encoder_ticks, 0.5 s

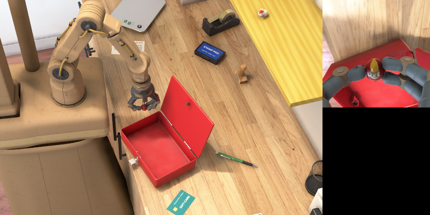R joints 15 19 129 -8 32 -28, 307 -66 85, 7 -2 -100, 99 8 7, 16, tips 0 -18 108, 10 12 109, -10 13 109. Torso joints 540. Camera 164 -1184 1518, 11 61 -78, 99 -15 2
2220,2270,3516,1957,2410,1728,16,0,-18,108,10,12,109,-10,13,109,540

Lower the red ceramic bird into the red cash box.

2387,2373,3422,1969,2409,1435,1,0,-15,107,10,10,108,-10,10,108,540
